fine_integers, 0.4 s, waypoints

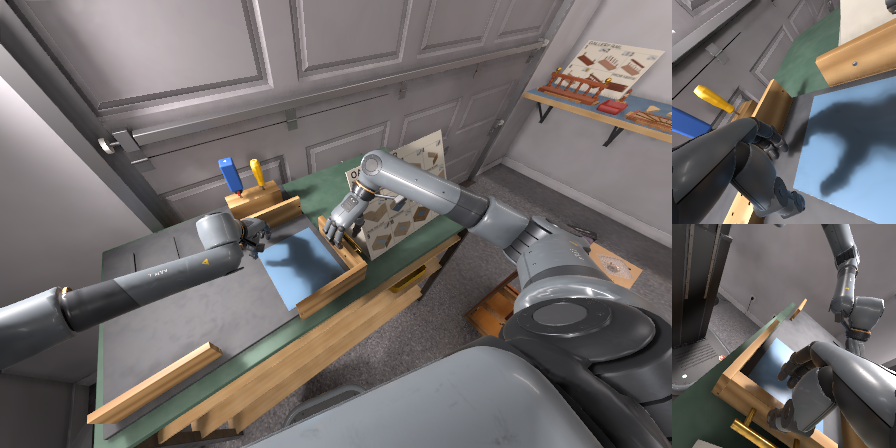R 488 -187 120, 0 0 -100, -28 96 0, 40, tips 17 19 124, 26 75 125, 6 75 125, -15 75 121. L 597 62 60, 4 7 -100, -87 49 0, 60, tips 17 -8 124, 27 -84 125, 6 -85 125, -16 -85 121. Base. Camera 124 -26 633, 62 -22 -75, -33 -94 0
48800,-18671,12046,-4443,31075,34,3977,1673,1874,12364,2611,7530,12493,560,7472,12511,-1513,7542,12102,59685,6156,5963,-15432,26528,593,5996,1682,-814,12392,2699,-8448,12471,560,-8472,12461,-1599,-8494,12137,0,0,0

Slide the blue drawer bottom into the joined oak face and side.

48917,-18699,11229,-4443,31075,34,2874,1724,2993,12114,2559,6854,12393,560,7045,12361,-1513,7042,12102,59482,6229,5519,-15443,26524,590,5938,1674,-920,12392,2692,-8471,12471,560,-8491,12456,-1633,-8469,12137,0,0,2
